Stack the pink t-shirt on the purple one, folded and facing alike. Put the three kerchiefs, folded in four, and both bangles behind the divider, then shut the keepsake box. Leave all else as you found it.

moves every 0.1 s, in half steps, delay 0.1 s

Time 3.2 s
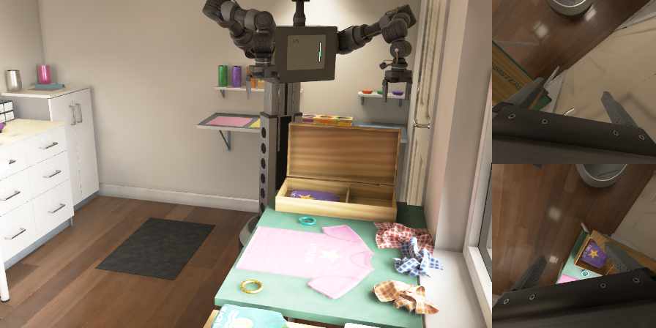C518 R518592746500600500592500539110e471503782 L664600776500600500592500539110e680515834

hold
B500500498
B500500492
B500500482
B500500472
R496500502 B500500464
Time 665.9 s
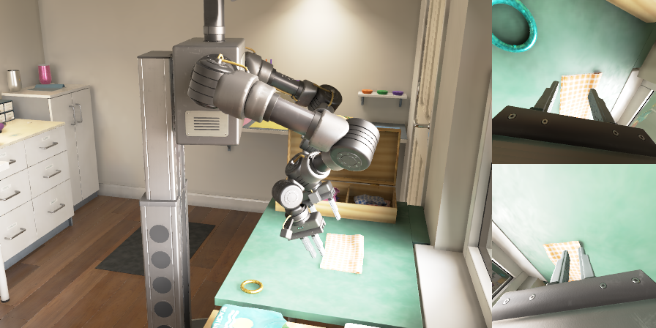C518 R554677572545589506417539541018e562581524 L572675628542589482583454468071e573584690

R496486502534512504500e416506341 L499488494505512505500
R496486504534512504500e407518364 L499488494505514505500
R500486502534514504500e405524386 L499490494507514505500
R500486502536514504500e402528406 L499490492507512505500
R498488498536514504500e407524421 L499490492507512505500
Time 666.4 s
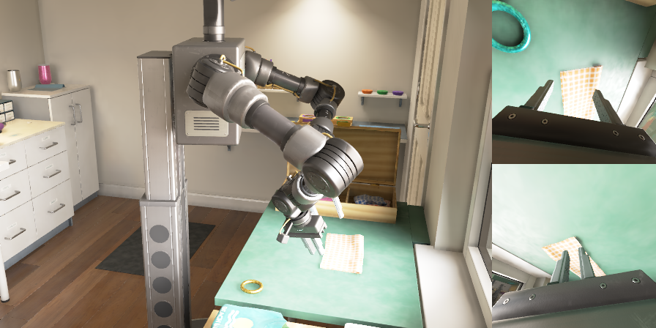C518 R553674572543587523422523558018e546584497 L571673626537591483580459457075e574581688

R498488498536512504500e413520435 L499488492507514505500
R498488498532512504500e427512449 L499490492507516505500
R498488496530512502500e442506463 L499490490507516505500
R499490494524510501500 L502494484508520503500
R499494492516508498500 L504496480510526503500
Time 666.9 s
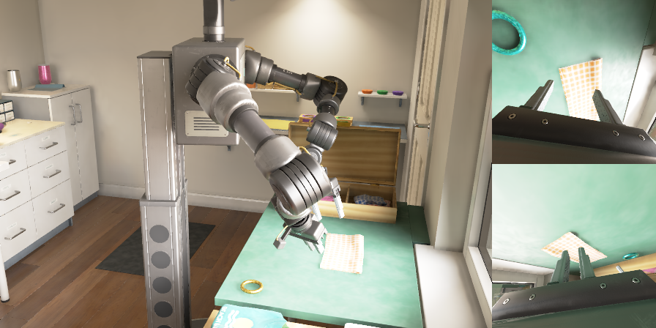C518 R553671571544579542429502570018e525588481 L571670623531594484574466442075e576576684

R499496490510506497500 L505498476510532503500
R499496488507504495500 L505498474509534505500
R500496486505504495500 L505500472509534505500
R499496488505504495500 L505500472510534503500
R500496486505504495500 L505500472510534503500
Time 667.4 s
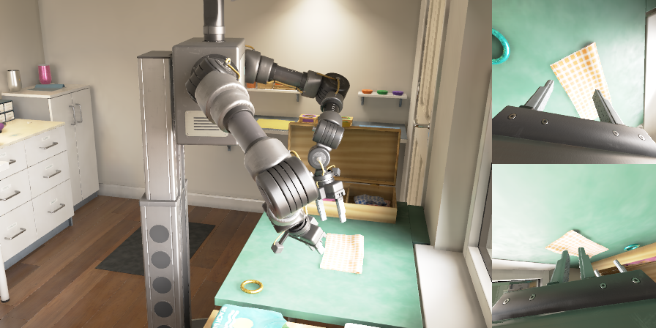C518 R553670568549575545432500573018e519588478 L573670617523596485555474421075e577573678

R500496486505504495500 L505500472510534503500e502480466
R500496486505504495500 L505500474510534503500
R500496486505504495500 L505500474510534503500
R502496486505504495500 L505500474509534505500
R499496488505504495500 L505500472509534505500
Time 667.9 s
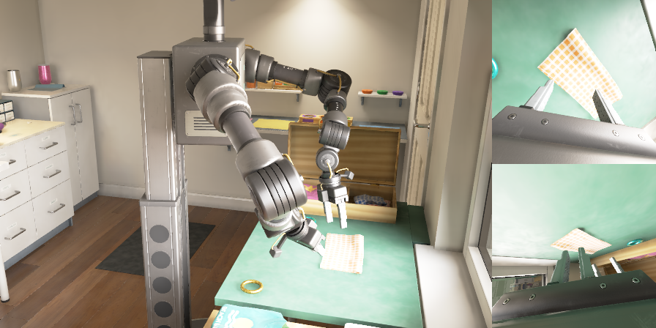C518 R553669565553571546434500575018e514588476 L574670611517598487532482407075e577569671

R499494488505504495500 L505498472510534503500
R500494486505504495500 L505498474510534503500
R500496486505504495500 L507498475510534503500
R502496486505504493500 L507500475510534503500
R501496488505504495500 L505500474510534503500e488504462
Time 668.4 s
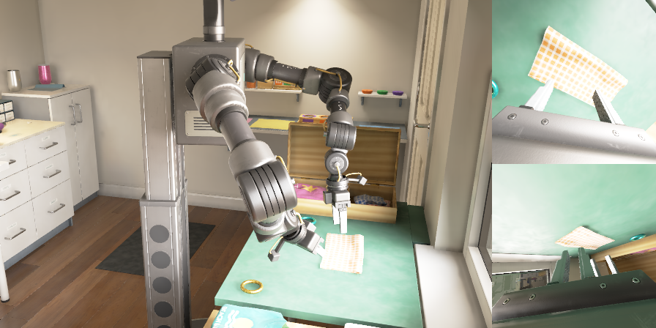C518 R553668561558566547437500578018e510589474 L576670604510599492503492400075e575566661

R500496486505504495500 L505500474510534503500e487512470
R499496488505504495500 L505500478510530503500e487516474
R499498490502504496500 L504500482508526503500e487514470
R499498494502502498500 L503500488506518501500
R500498496 L501500492502510500500
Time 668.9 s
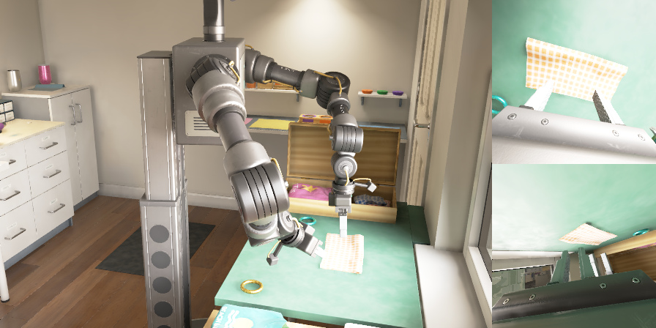C518 R553667558562562548440500580018e506589473 L577670598505600498477499403075e572569652

L502500498502504500500
hold
L500500500
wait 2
L500502500
L500506500
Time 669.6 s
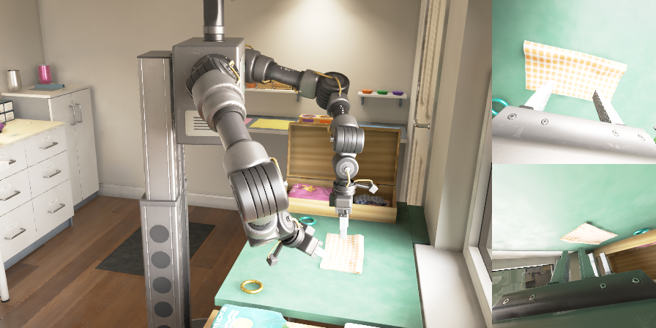C518 R553667558562562548440499580018e506588472 L577670598505600499474500403075e571569650

L500516502
L500526502e494526501
L500536500e490540503
L500542500e488542503
L502542502
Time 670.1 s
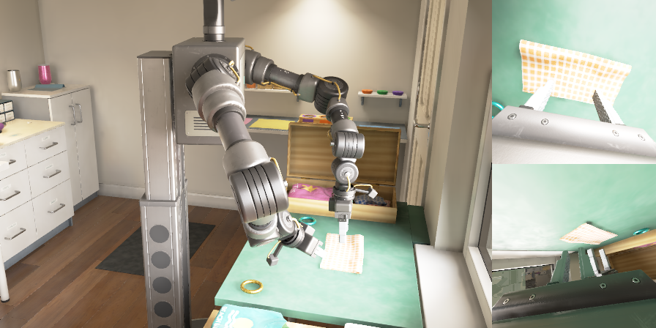C518 R553667558562562548440499580018e506588472 L577676598505600499474500403075e569576650

L502540502
L500534500e486536502
L500526500e487534505
L500520502e492522503
L500516500
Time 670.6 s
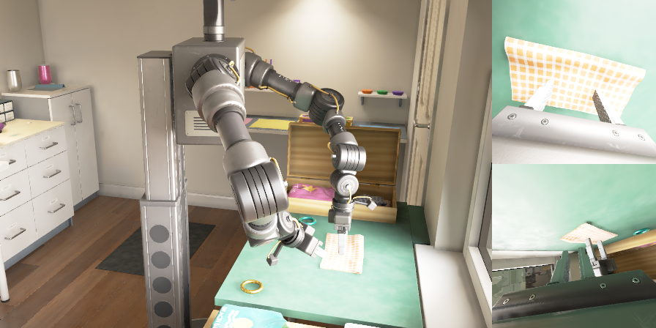C518 R553667558562562548440499580018e506588472 L577684598505600499474500403075e567583650

L500512500
L500510500
hold
L500504502
hold
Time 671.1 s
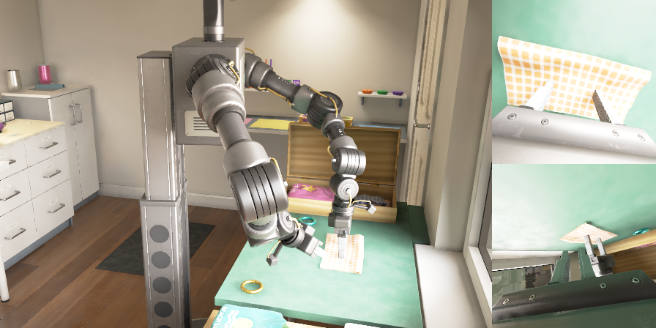C518 R553667558562562548440499580018e506588472 L577687598505600499474500403075e566584649

hold
hold
L500504500500500500497
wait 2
L500504502500500500497
hold
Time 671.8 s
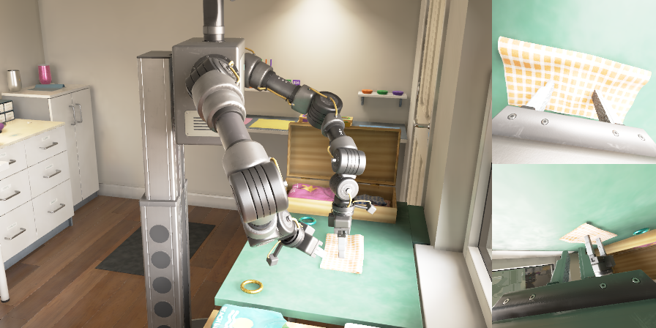C518 R553667558562562548440499580018e506589472 L577687598505600499474500404072e565584649

L500504502500500500497
hold
L500504502500500500497
hold
L500504502500500500497
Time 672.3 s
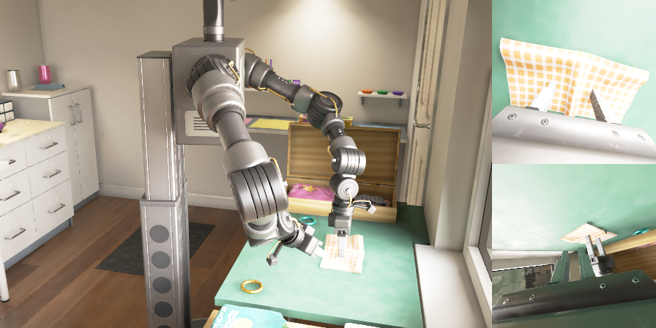C518 R553667558562562548440499580018e506589472 L577687598505600499474500404064e566584649

hold
L500504502500500500497
hold
L500504502500500500497
hold
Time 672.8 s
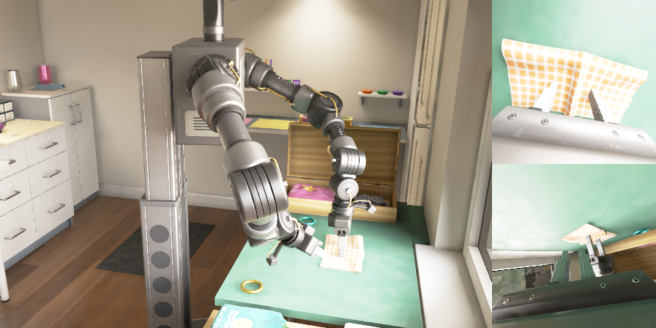C518 R553667558562562548440499580018e506588472 L577687598505600498474500404059e566584649

L500504500500500500497
hold
L500504502500498500497
L500504502
L500504502500500500497
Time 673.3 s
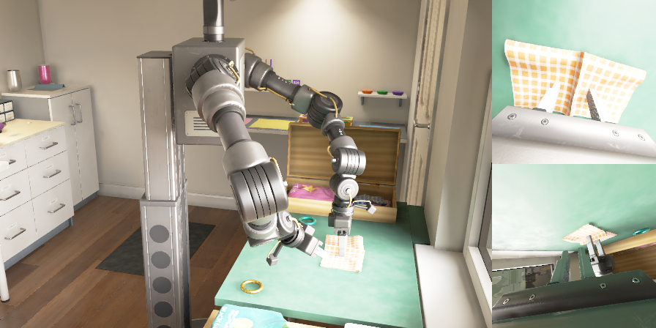C518 R553667558562562548440499580018e506588472 L577687598505600499474500403051e566584649

hold
L500504502500500500497
hold
L500504500500500500497
hold
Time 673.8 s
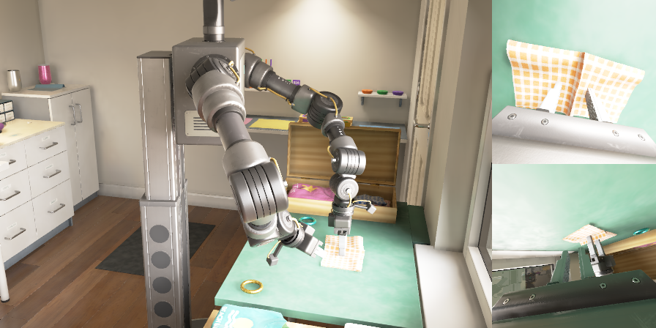C518 R553667558562562548440499580018e506588472 L577687598505600499474500403046e566584649

L500504502500500500497
L500504502
L500504502500500500497
hold
L500504502500500500497
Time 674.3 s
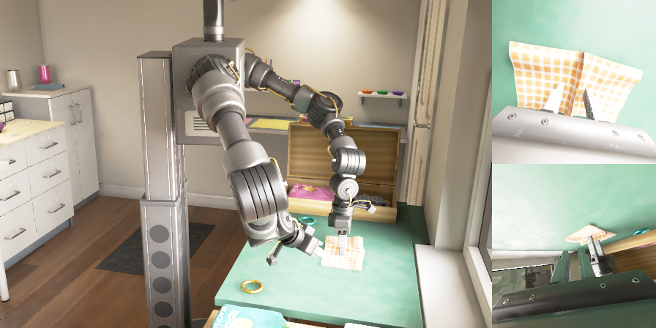C518 R553667558562562548440499580018e506588472 L577687598505600498474500404038e566584649

hold
L500504502500500500497
hold
L500504500500500500497
hold
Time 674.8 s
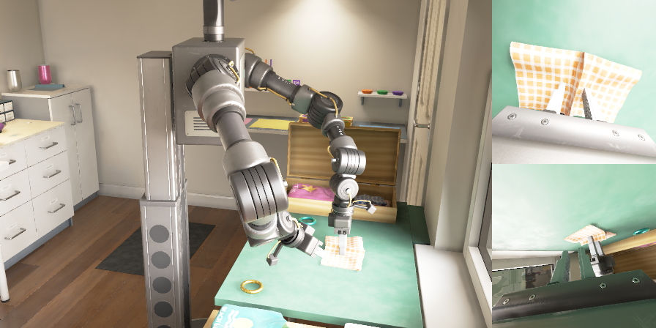C518 R553667558562562548440499580018e506588472 L577687598505600498474500404033e566584649

L500504502500500500497
L500504502
L500504502500500500497
hold
L500504502500500500497
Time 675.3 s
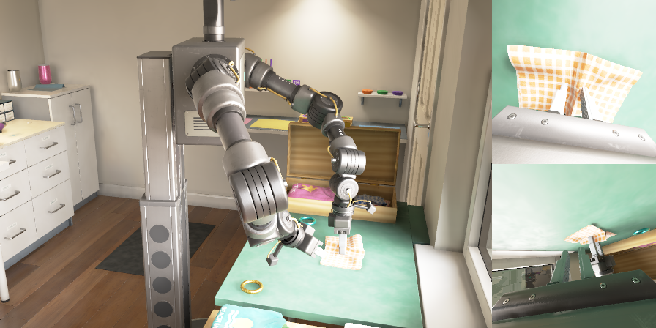C518 R553667558562562548440499580018e506588472 L577687598505600498474500404025e566584649

hold
L500504502500500500497
hold
L500504500500498500497
hold
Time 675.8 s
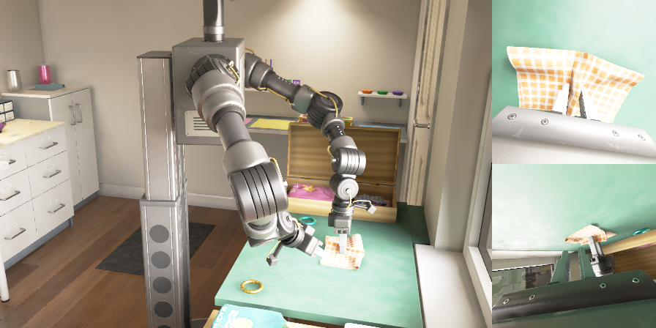C518 R553667558562562548440499580018e506588472 L577687598505600498474500404018e566584649

L498504500500500500497
hold
L500504502500500500497
hold
L500504502500500500497
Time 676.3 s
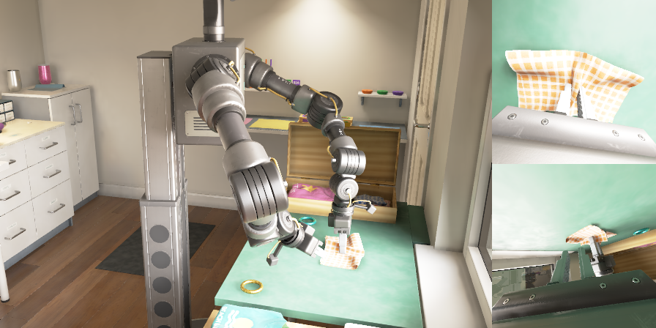C518 R553667558562562548440499580018e506588472 L577687598505600498474500403013e566584649

hold
L500504502500500500497
hold
L500504502500500500497
hold
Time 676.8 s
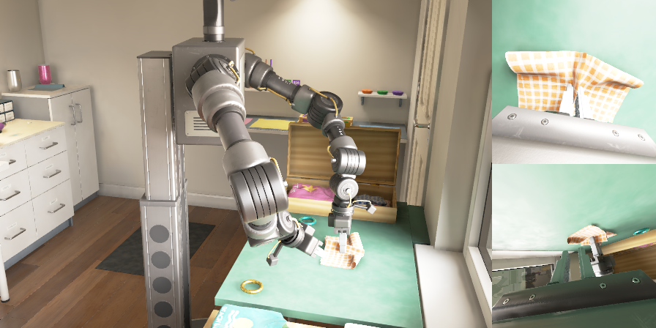C518 R553667558562562548440499580018e506588472 L577687598505600498474500403006e566584649

hold
hold
hold
L500504502500500500507
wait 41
L500504502500500500492
hold
L500502502
L500500502
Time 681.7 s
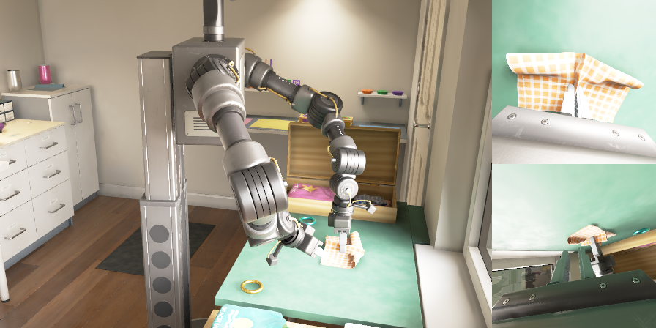C518 R553667558562562548440499580018e506588472 L577687598505600498474500404002e566584650

L500498502
L500494500
L500486500
L498480500
L500474500
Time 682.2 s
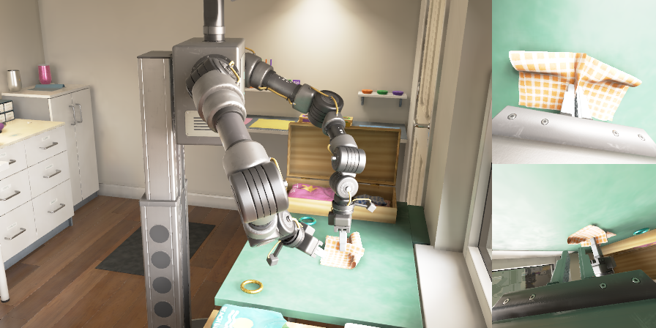C518 R553667558562562548440499580018e506588472 L577685598506600498474500404002e566584650

L500468500
L502464500
L500464502
L500464500
L500464500
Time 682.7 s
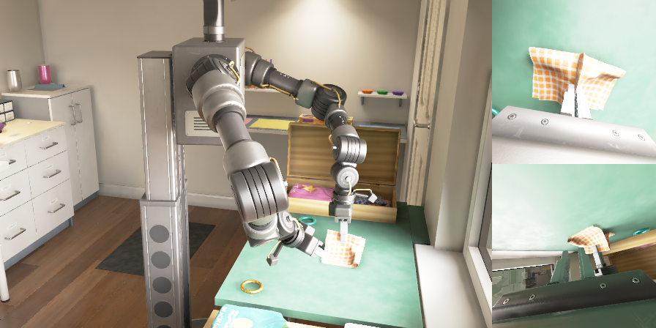C518 R553667558562562548440499580018e506588472 L577676598506600498474500404002e570578652

L500468500
L500474502
L498482500
L500490500
hold
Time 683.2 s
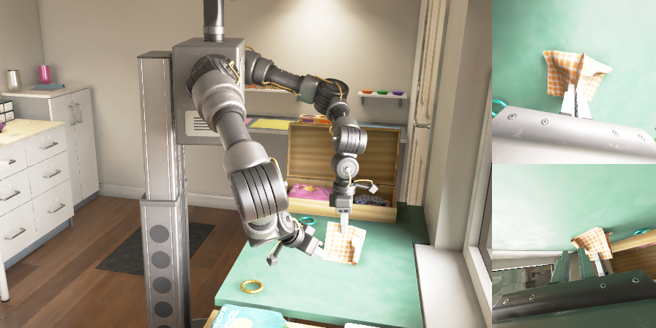C518 R553667558562562548440499580018e506588472 L577670598506600498474500404002e571574653

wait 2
L500496502
L500492502502500500500
L502482502
L502472502504500500500
L504462504504500498500
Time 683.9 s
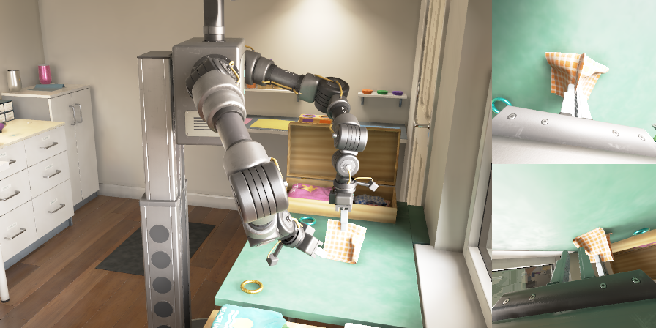C518 R553667558562562548440499580018e506588472 L578667598505600500474501404002e572572653

L504454504506500499500
L505452507506498499500
L507452509508500499500e504450484
L512454518510500497500e504440484
L521456527513500495500e503436490
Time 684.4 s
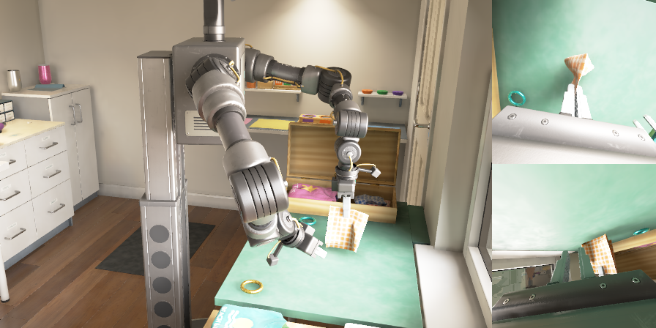C518 R553667558562562548440499580018e506588472 L579656600507600505474506404002e573564652

L528460539515498496500e503440494
L535460546514500498500e505438495
L539460549517500496500e501440494
L536462551517500496500e502452500
L534464552517500496500
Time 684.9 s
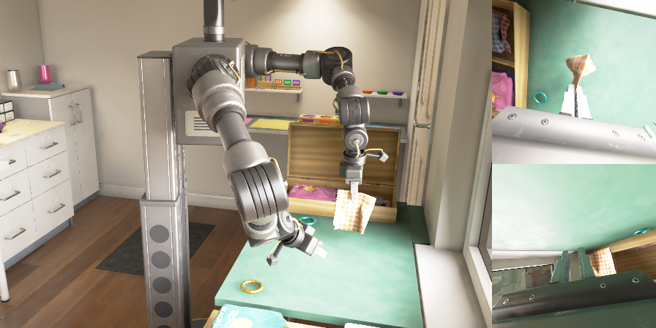C518 R553667558562562548439499580018e506589472 L588645612511598519475521405002e574546650

L534468554514500498500
L533482558510500497500e504466519
L533488564508498497500e507464529
L528494570
L528496570504500498500
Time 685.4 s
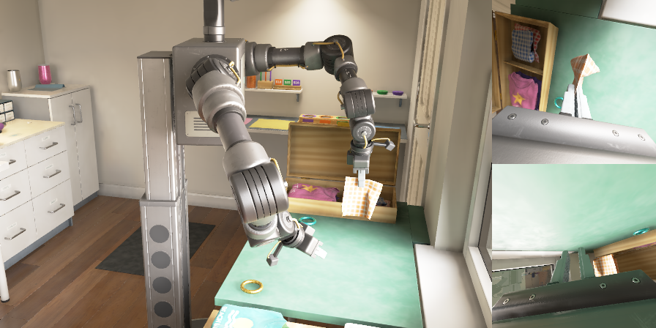C518 R553667558562562548440499580018e506588472 L596640627513595527476529407002e575539656

L528498570506500499500
L528498570506500499500
L528496570506500499500
L528498570504500498500
L528498570504500498500
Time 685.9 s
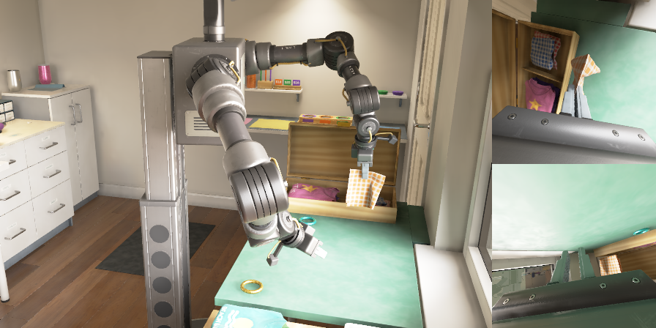C518 R553667558562562548440499580018e506588472 L602640643514594531476533409002e577538666

L528498570504500498500
L528498570504500498500
L527498566504500498500
L525500563506500499500
L523504559
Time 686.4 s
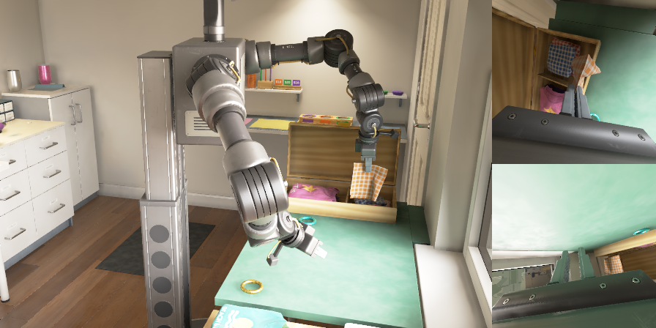C518 R553667558562562548440499580018e506588472 L609640660515593534477537410002e579536678

L523506559504500498500
L521508557504500498500
L522508555504500498500
L520508555504500498500
L522508555504500498500e500514534
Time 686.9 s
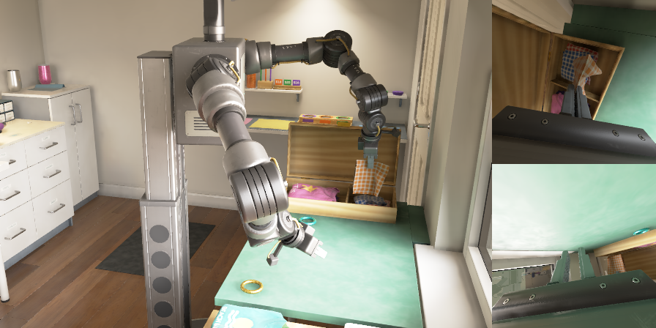C518 R553667558562562548440499580018e506588472 L615641675515591538477540411002e579538686

L520510555504500498500e500522536
L520510557506500499500e500524532
L521508557506500499500
L522508555504500498500
L520510553504500498500e496520536
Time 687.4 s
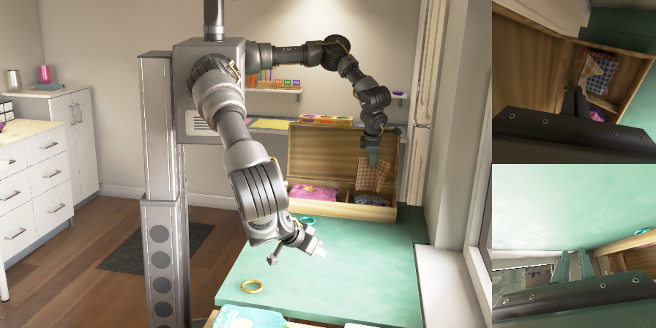C518 R553667558562562548440500580018e506588472 L620644689516590542477544413002e579542694

L519506547
L515506540504498498500
L509504525
L505502513
L502498504
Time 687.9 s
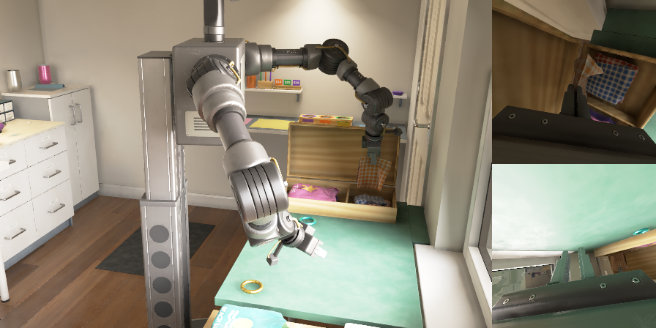C518 R553667558562562548440499580018e506589472 L624645699517588544478547414002e578546700

hold
hold
hold
hold
hold
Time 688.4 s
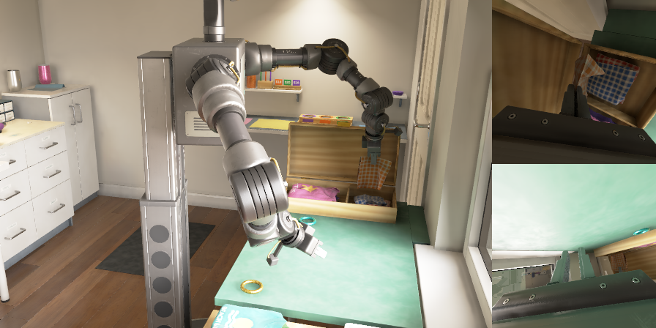C518 R553667558562562548440499580018e506589472 L624645699517588544478547414002e578545700

hold
hold
hold
hold
hold
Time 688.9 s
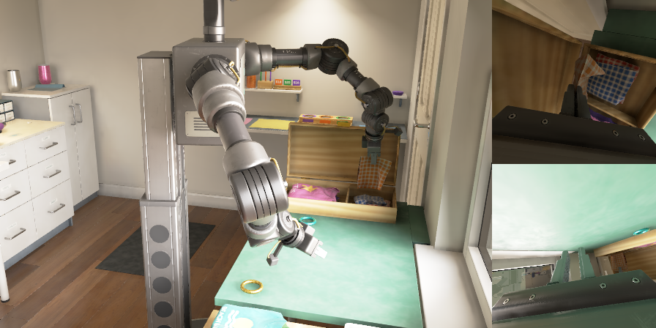C518 R553667558562562548440499580018e506589472 L624645699517588544478547414002e578545700

hold
hold
hold
hold
hold
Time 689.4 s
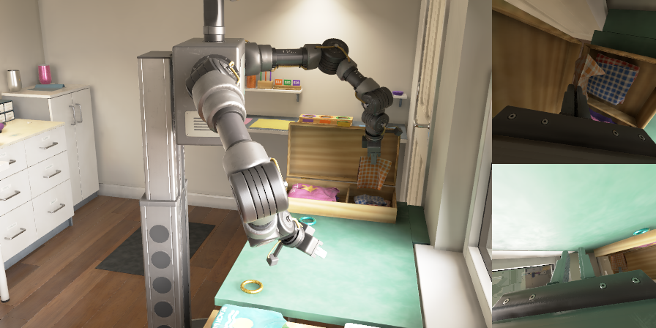C518 R553667558562562548440499580018e506589472 L624645699517588544478547414002e578545700

hold
hold
hold
hold
hold
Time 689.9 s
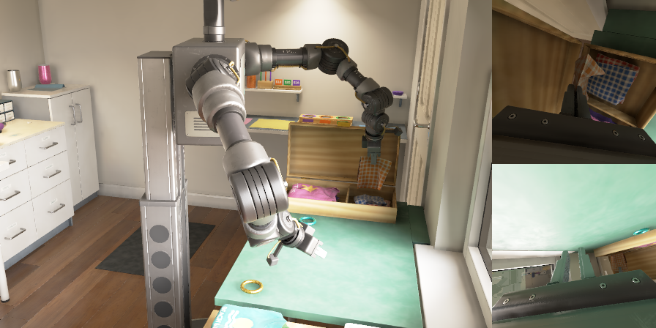C518 R553667558562562548440499580018e506589472 L624645699517588544478547414002e578545700

hold
L500502502
L500504502
L502510504502500500500
L503516506502500498500e502520502
Re500498500 L505520509504500498500e500530502
L505522513504500498500e500528500
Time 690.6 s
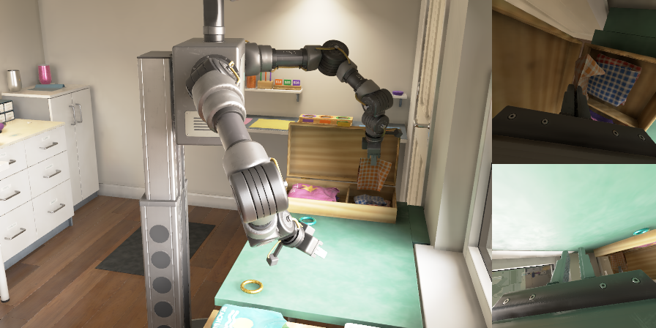C518 R553667558562562548440499580018e506589472 L625647700517588545479548415002e579547700

L504520515504498496500e500524498
L504516517505496495500
L506510517505494495500
L504508517505492495500
L504504517505492495500
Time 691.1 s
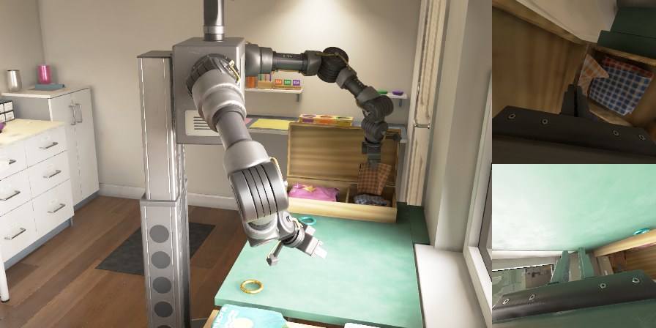C518 R553667558562562548440499580018e506588472 L626652704518585549483552416002e578554699

L504504515503494494500
L503502510
L501502506500498498500
hold
hold
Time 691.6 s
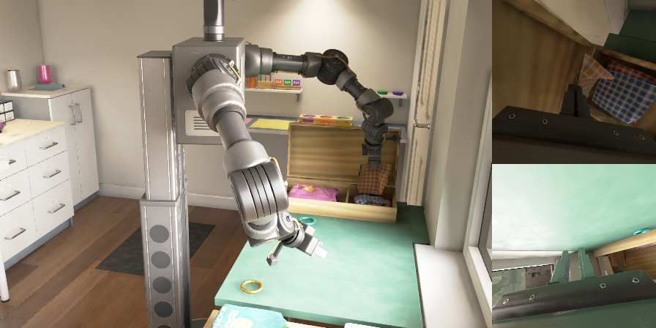C518 R553667558562562548440499580018e506588472 L627653706519584551488554416002e578555700

hold
hold
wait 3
L498504498
L498508496
L498510496
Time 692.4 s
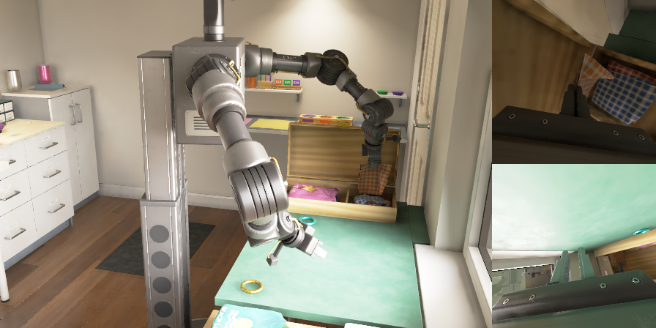C518 R553667558562562548440499580018e506588472 L627653706519584551488554416002e578555699

L501510494
L499512492
L497510488
L496508485
L496506483502502502500
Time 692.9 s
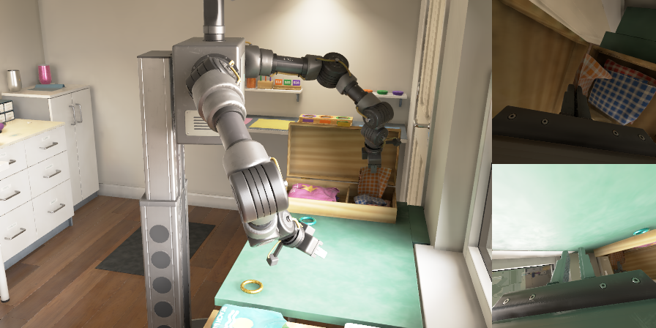C518 R553667558562562548440499580018e506588472 L626656704519584551488554416002e578558697

L494506483
L494506483
L494508483
L496508481
L494510481500502502500
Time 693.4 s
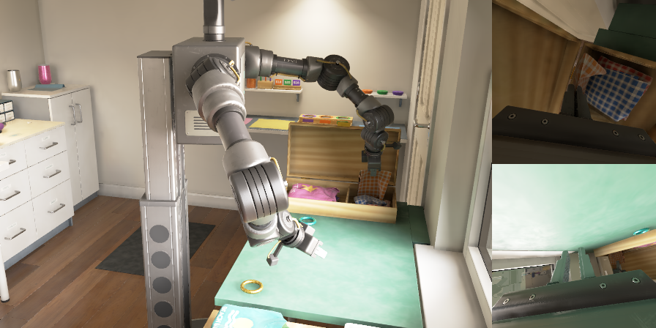C518 R553667558562562548440499580018e506588472 L625658700518584551487554417002e579559694

L494510481
L494512481
L494512481500502500500
L494512481
L494512481502504502500
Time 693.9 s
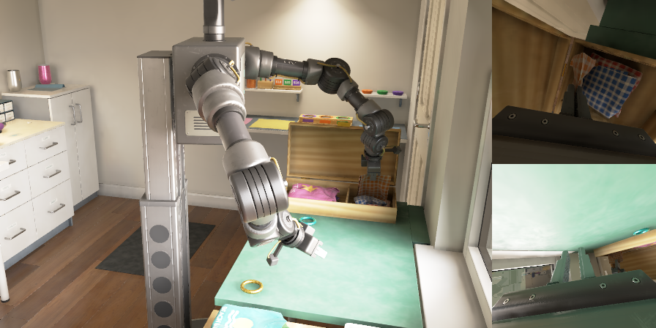C518 R553667558562562548440499580018e506588472 L624661695519584551485554417002e579562690

L494512483
L495510487
L497506492
hold
hold
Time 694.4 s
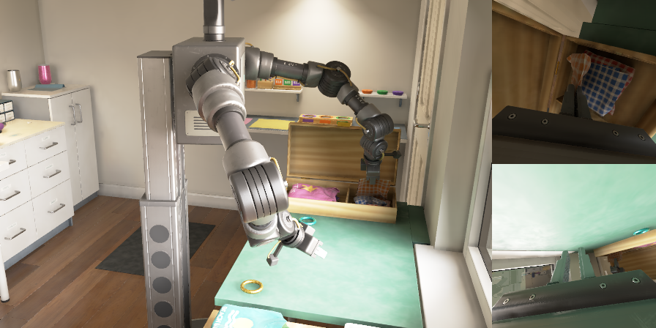C518 R553667558562562548440499580018e506588472 L623663691518584551483554418002e578564687

L500500500
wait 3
L498500500
L498502498
L497504492
L495504487
L494506483502502500500
L494508479
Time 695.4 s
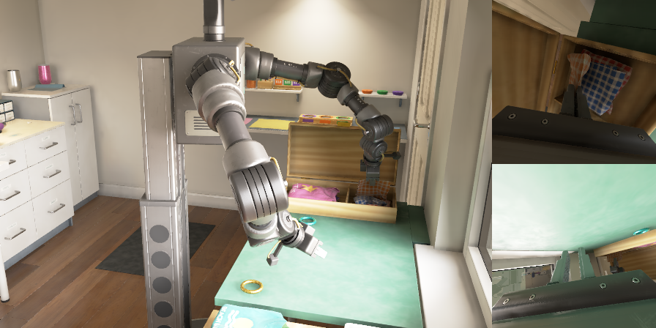C518 R553667558562562548440499580018e506588472 L622664689518584551483554418002e578565685

L494510479502502500500
L494508479
L492508479502502500500
L492510481
L494512483502500500500
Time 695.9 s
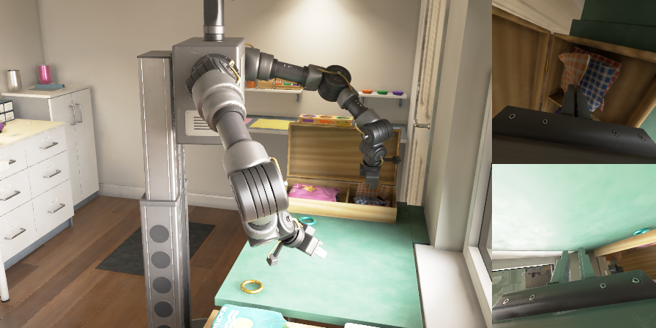C518 R553667558562562548440499580018e506588472 L620666684519583552481555419002e578568680

L494512483502500500500
L494512483502502500500
L496512483502502500500
L496510485
L495508487502500500500
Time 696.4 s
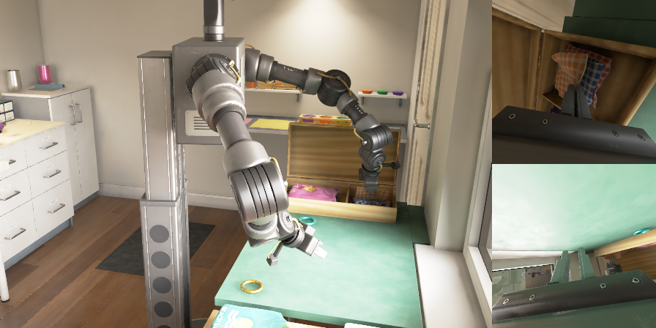C518 R553667558562562548440499580018e506588472 L619669680519582553481557420002e577570675

L497504492
L498504496
hold
hold
hold
